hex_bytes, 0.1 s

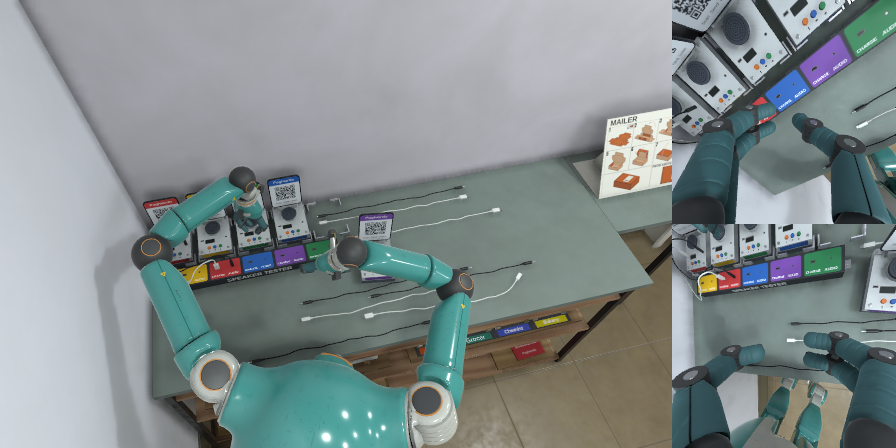R -57 1120 672, -35 88 33, 93 28 25, 38, tips 0 -28 130, 12 27 131, -12 27 131. L -270 1172 852, -5 100 5, 88 6 -47, 17, tips 0 18 146, 12 -17 147, -12 -17 147. Base. Camera 1388, -1 80 59, 100 1 0

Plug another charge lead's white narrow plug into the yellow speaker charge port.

7CB7EE8677CC7C58F6B388008008008008008008008008008258457D37AD8387C6DC6800800800800800800800800800800800800
